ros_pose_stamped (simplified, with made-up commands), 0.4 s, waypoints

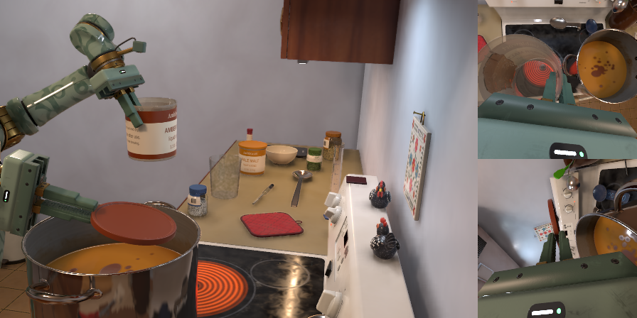R 577 -282 360, 95 20 -26, -26 -4 -97, 9. L 506 94 417, 54 -11 -83, -26 -96 -4, 8. Base. Camera 916 -906 635, -18 95 -27, 98 19 4
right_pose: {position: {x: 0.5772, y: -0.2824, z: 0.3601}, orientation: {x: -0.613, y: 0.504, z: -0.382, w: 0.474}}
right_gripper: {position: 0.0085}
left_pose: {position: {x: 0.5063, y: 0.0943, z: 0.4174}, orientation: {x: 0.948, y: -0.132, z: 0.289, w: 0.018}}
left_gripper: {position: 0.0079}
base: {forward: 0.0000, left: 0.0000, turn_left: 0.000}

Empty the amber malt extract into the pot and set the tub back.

right_pose: {position: {x: 0.5771, y: -0.2812, z: 0.3606}, orientation: {x: -0.613, y: 0.504, z: -0.382, w: 0.473}}
right_gripper: {position: 0.0000}
left_pose: {position: {x: 0.5059, y: 0.0958, z: 0.4176}, orientation: {x: 0.948, y: -0.132, z: 0.290, w: 0.018}}
left_gripper: {position: 0.0000}
base: {forward: 0.0041, left: 0.0897, turn_left: -0.008}
